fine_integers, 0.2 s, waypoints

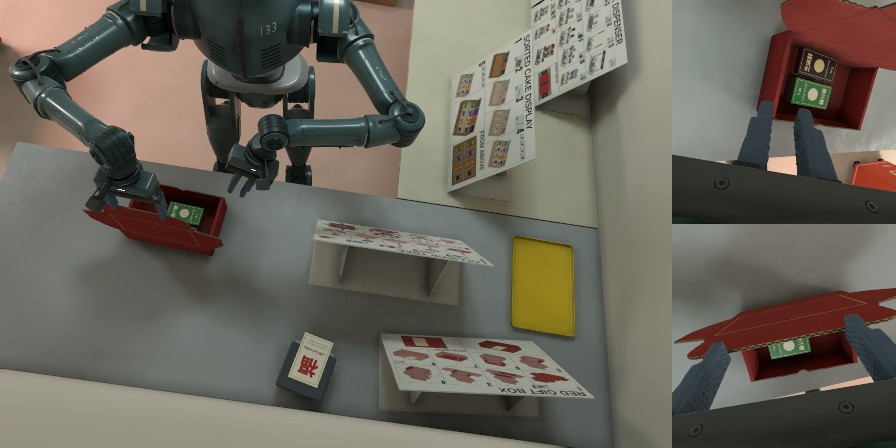R 531 -202 297, 17 -4 -98, -17 -98 1, 100. L 444 -2 227, 27 -43 -86, -16 -90 41, 20. Base. Camera 932 160 1313, -35 7 -93, -1 100 8
53124,-20224,29706,30926,-2705,2751,10024,44393,-182,22671,26673,-1310,4149,1976,0,0,0

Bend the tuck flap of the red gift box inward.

52422,-20119,29005,30926,-2713,2783,10024,44353,-192,22691,26672,-1314,4152,1976,-6,-10,0
